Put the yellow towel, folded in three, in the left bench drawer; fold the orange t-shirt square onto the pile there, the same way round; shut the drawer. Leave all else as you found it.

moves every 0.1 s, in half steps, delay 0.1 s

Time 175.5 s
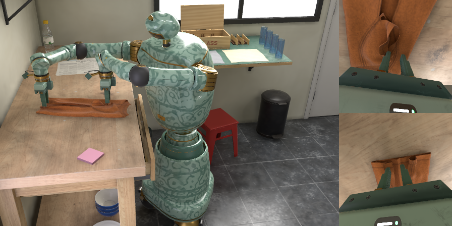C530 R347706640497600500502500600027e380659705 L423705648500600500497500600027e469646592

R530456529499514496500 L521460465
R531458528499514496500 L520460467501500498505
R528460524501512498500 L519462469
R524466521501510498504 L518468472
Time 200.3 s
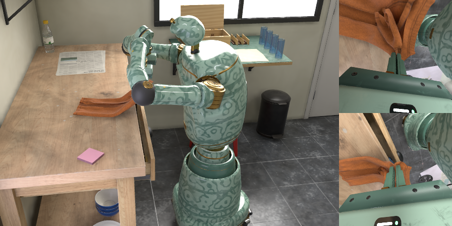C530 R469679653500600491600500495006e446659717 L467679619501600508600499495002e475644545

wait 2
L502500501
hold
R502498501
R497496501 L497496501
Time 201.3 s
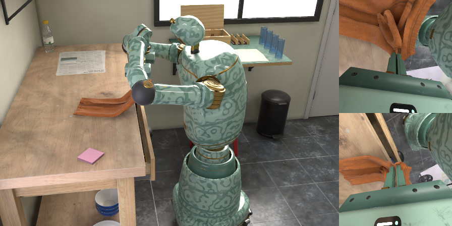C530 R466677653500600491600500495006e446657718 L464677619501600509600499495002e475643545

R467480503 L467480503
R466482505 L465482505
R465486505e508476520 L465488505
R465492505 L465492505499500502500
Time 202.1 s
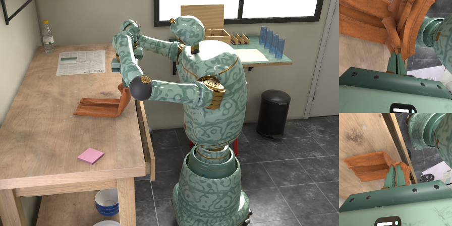C530 R451673655500600491600500495006e449651724 L450672621501600509600500495002e473641551

R460498505 L461498503
R460498505 L460498505e488514521
R462498506 L461500503
R463502504 L463502504
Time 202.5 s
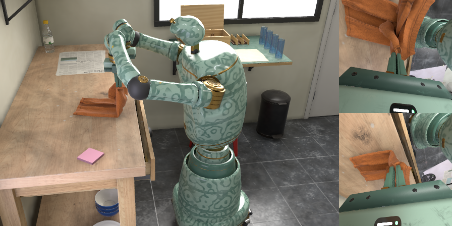C530 R443673656500600491600500495006e450649725 L441672622501600509600500495002e470643555

R463506502 L463504502
R465510503 L465510503
R465514503 L465514503
R465518503 L466518505
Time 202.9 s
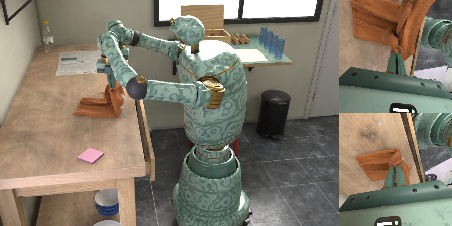C530 R435674656500600491600500495006e450649725 L433674622501600509600500495002e469645559

R465520503 L467522503
R467522503 L465522503
R467522503 L467522503
R467522503 L468522502
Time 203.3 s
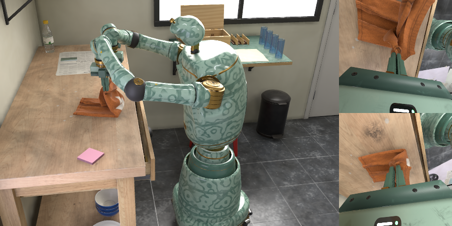C530 R428679657500600491600500495006e449651725 L426679623501600509600499495002e467649563

R468524502 L470524502
R468526502 L470526502
R470526502 L470526502
R470526502 L470528502
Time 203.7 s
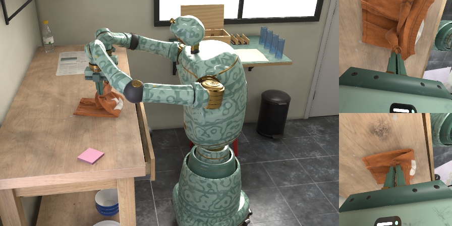C530 R421685658500600491600500495006e449653724 L419684623501600509600500495002e465653568

R472528503 L472528503
R472528503 L472530503
R472528501 L473528504
R474528502 L474528502
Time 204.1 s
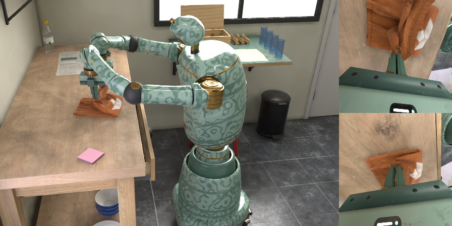C530 R414691658500600491600500495006e448656723 L412690624501600509600500495002e464657573

R474528502 L475528500
R474528502 L475528500
R474530502 L476530502
R478528501 L478528501
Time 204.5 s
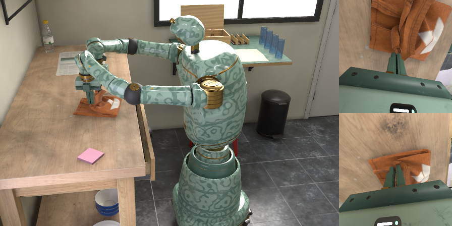C530 R409697658500600491600500495006e447659721 L407696624501600509600500495002e463661578

R482524502 L480524502
R485522501 L485520501
R487520502 L487518500497500501500
R487516500 L489518501
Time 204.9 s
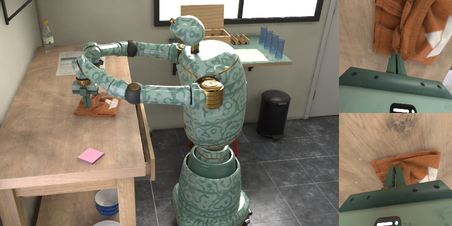C530 R404702659500600491600500495006e447662720 L403702624501600509600500495002e463662583

R489514501 L491516501
R494512500 L492512499
R496508501 L494506500
hold
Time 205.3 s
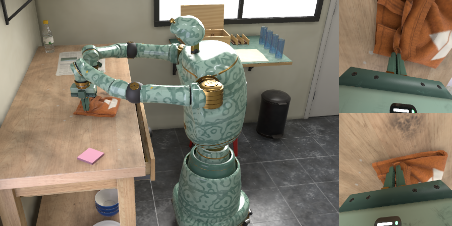C530 R402705659500600491600500495006e447664719 L401705624501600508600500495002e463663586

R500500500 L500500500
hold
hold
R499504502 L500502500
R499506502 L499506502
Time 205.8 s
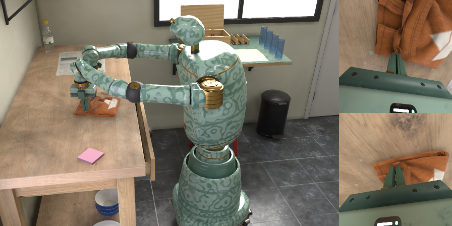C530 R402706659500600491600500495006e447664719 L400705624500600508600500495002e463663587

R499508504 L499508504
R499508504 L499508504
R499506502 L499506502
hold
